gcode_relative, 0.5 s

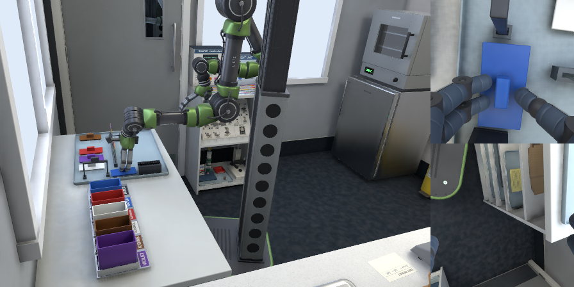R 225 -175 128, 35 18 -92, 87 31 39, 126, tips 0 -75 146, 12 74 147, -12 74 147. L 477 269 37, 14 11 -98, 37 -93 -5, 23, tips 0 21 146, 12 -19 147, -12 -19 147. Base. Camera 136 1503 746, -2 -90 -43, -100 -1 7

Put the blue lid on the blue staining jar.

T2 G91 G1 X-0.3 Y0.0 Z-2.5 A0.0 B0.0 C0.0 S0.0
T2 M100 (thumb) 0.0 -5.7 0.0
T2 M100 (index) 0.0 2.2 -0.7
T2 M100 (middle) 0.0 3.7 -0.3
